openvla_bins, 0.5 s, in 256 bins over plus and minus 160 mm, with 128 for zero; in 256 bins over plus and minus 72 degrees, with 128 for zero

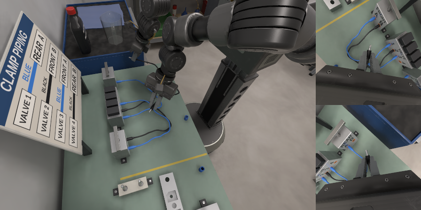R -117 -241 784, -39 40 83, 33 -78 53, 11. L -16 0 625, -30 74 60, -85 -49 18, 11. Camera 680, 4 -56 -83

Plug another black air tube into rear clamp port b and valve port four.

90 150 152 129 108 98 1 70 85 180 130 148 168 1
